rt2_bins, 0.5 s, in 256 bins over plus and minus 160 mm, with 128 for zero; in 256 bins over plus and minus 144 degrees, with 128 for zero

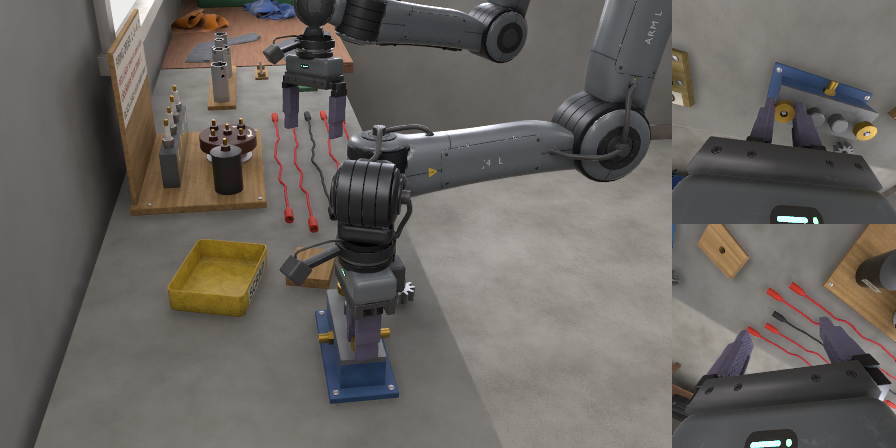R 459 -47 1030, 2 15 -99, 80 -60 -7, 94. L 370 416 927, 0 0 -100, 27 -96 0, 27. Base. Camera 385 1055 1465, 3 -87 -50, -100 -3 0

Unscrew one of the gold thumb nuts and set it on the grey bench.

0 128 128 128 128 128 128 0 128 127 128 128 128 143 141 128 128 128
